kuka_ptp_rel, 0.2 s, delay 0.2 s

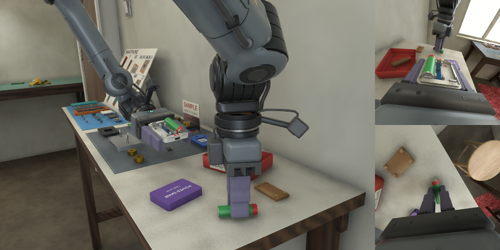R joints 9 19 -37 64 -37 -55 -87, 362 -191 20, 0 0 -100, -43 -90 0, 17. L joints 25 12 -91 26 1 63 -153, 351 28 75, 9 -98 -20, -100 -9 0, 63. Torso joints 726. Base. Camera 100 -534 277, 44 86 -27, 88 -47 -5

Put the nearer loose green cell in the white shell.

R: PTP_REL {A1 -2.17, A2 -1.62, A3 4.83, A4 4.44, A5 -4.05, A6 -4.73, A7 5.86}
R: GRIP(0.0)
L: PTP_REL {A1 -0.01, A2 0.13, A3 -0.01, A4 0.16, A5 0.00, A6 -0.06, A7 0.00}
L: GRIP(45.0)
